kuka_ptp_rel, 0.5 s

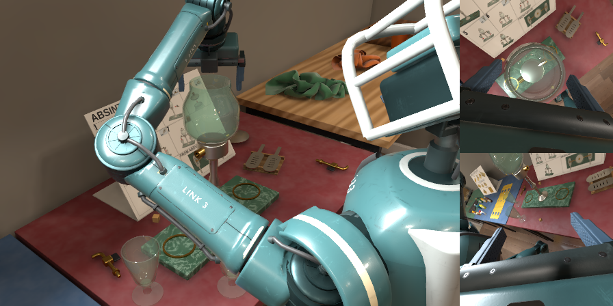R joints -8 66 61 127 -51 87 10, 297 -301 322, 45 76 -46, 65 -63 -42, 110. L joints 114 24 -69 81 -84 100 27, 503 64 381, 36 -24 -90, -57 -82 -1, 110. Torso joints 305. Base. Camera -198 539 709, 69 -52 -51, -61 -80 -1

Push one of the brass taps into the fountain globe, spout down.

R: PTP_REL {A1 0.03, A2 0.06, A3 0.05, A4 0.01, A5 0.05, A6 0.00, A7 0.07}
L: PTP_REL {A1 3.21, A2 0.24, A3 0.75, A4 -1.83, A5 2.32, A6 2.56, A7 -0.69}
